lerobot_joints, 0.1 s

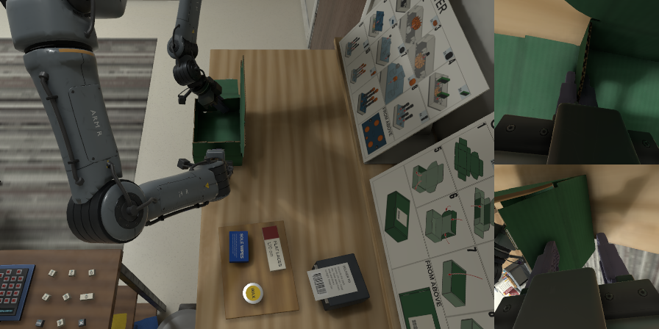R joints 15 54 -72 95 -30 0 101, 247 -165 884, -1 64 -77, 1 -77 -64, 54. L joints 32 23 -126 83 30 -62 98, 258 112 802, 54 1 -84, 2 -100 0, 7. Torso joints 666. Base. Camera 316 -733 1831, 2 51 -86, 100 -1 1
{"right_j1.pos": 15.0, "right_j2.pos": 54.1, "right_j3.pos": -71.8, "right_j4.pos": 95.4, "right_j5.pos": -30.5, "right_j6.pos": -0.1, "right_j7.pos": 100.8, "right_grip.pos": 57, "left_j1.pos": 31.9, "left_j2.pos": 23.4, "left_j3.pos": -126.3, "left_j4.pos": 83.4, "left_j5.pos": 30.3, "left_j6.pos": -61.6, "left_j7.pos": 98.2, "left_grip.pos": 7, "t1.pos": 665.9, "forward.pos": 0.0, "left.pos": 0.0, "turn_left.pos": 0.0}

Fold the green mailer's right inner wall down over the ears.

{"right_j1.pos": 15.5, "right_j2.pos": 53.2, "right_j3.pos": -71.6, "right_j4.pos": 94.4, "right_j5.pos": -31.0, "right_j6.pos": 0.5, "right_j7.pos": 100.9, "right_grip.pos": 59, "left_j1.pos": 31.5, "left_j2.pos": 22.6, "left_j3.pos": -127.2, "left_j4.pos": 81.7, "left_j5.pos": 31.1, "left_j6.pos": -61.0, "left_j7.pos": 98.3, "left_grip.pos": 0, "t1.pos": 665.3, "forward.pos": -0.1, "left.pos": -0.2, "turn_left.pos": 0.0}
